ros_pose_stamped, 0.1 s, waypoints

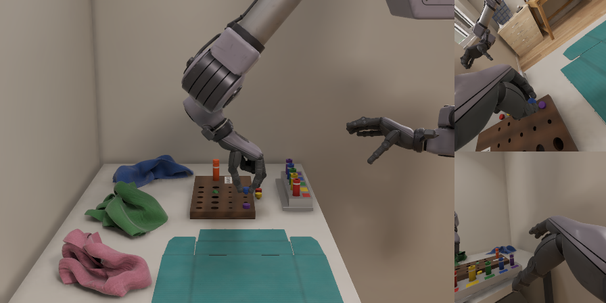R 489 61 131, -6 89 -44, 70 35 62, 96, tips 15 -12 123, 26 105 124, 5 106 125, -16 106 122, -40 102 103. L 290 375 71, 0 0 -100, -6 100 0, 10, tips 15 -33 124, 21 -58 125, 5 -60 126, -11 -40 59, -27 -38 54. Base. Camera -1129 424 533, 97 0 -25, 0 -100 0
right_pose: {position: {x: 0.4886, y: 0.0610, z: 0.1315}, orientation: {x: -0.307, y: -0.792, z: -0.478, w: 0.223}}
right_gripper: {position: 0.0960}
right_thumb: {thumb_x: 0.0151, thumb_y: -0.0121, thumb_z: 0.1231}
right_index: {index_x: 0.0259, index_y: 0.1055, index_z: 0.1244}
right_middle: {middle_x: 0.0050, middle_y: 0.1064, middle_z: 0.1253}
right_ring: {ring_x: -0.0161, ring_y: 0.1062, ring_z: 0.1217}
right_little: {little_x: -0.0397, little_y: 0.1020, little_z: 0.1032}
left_pose: {position: {x: 0.2900, y: 0.3752, z: 0.0714}, orientation: {x: -0.029, y: 1.000, z: 0.001, w: 0.000}}
left_gripper: {position: 0.0105}
left_thumb: {thumb_x: 0.0151, thumb_y: -0.0333, thumb_z: 0.1244}
left_index: {index_x: 0.0214, index_y: -0.0579, index_z: 0.1254}
left_middle: {middle_x: 0.0050, middle_y: -0.0597, middle_z: 0.1255}
left_ring: {ring_x: -0.0115, ring_y: -0.0404, ring_z: 0.0588}
left_little: {little_x: -0.0273, little_y: -0.0384, little_z: 0.0537}
base: {forward: 0.0000, left: 0.0000, turn_left: 0.000}

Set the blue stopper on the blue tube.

right_pose: {position: {x: 0.4885, y: 0.0604, z: 0.1314}, orientation: {x: -0.312, y: -0.788, z: -0.482, w: 0.224}}
right_thumb: {thumb_x: 0.0150, thumb_y: -0.0120, thumb_z: 0.1231}
right_index: {index_x: 0.0259, index_y: 0.1054, index_z: 0.1244}
right_ring: {ring_x: -0.0161, ring_y: 0.1062, ring_z: 0.1218}
left_pose: {position: {x: 0.3483, y: 0.3354, z: 0.0880}, orientation: {x: -0.052, y: 0.999, z: 0.002, w: 0.000}}
left_gripper: {position: 0.0000}
left_thumb: {thumb_x: 0.0159, thumb_y: -0.0420, thumb_z: 0.1219}
left_index: {index_x: 0.0214, index_y: -0.0560, index_z: 0.1246}
left_middle: {middle_x: 0.0050, middle_y: -0.0556, middle_z: 0.1239}
left_ring: {ring_x: -0.0115, ring_y: -0.0409, ring_z: 0.0582}
left_little: {little_x: -0.0271, little_y: -0.0385, little_z: 0.0536}
base: {forward: -0.0001, left: 0.0004, turn_left: 0.000}
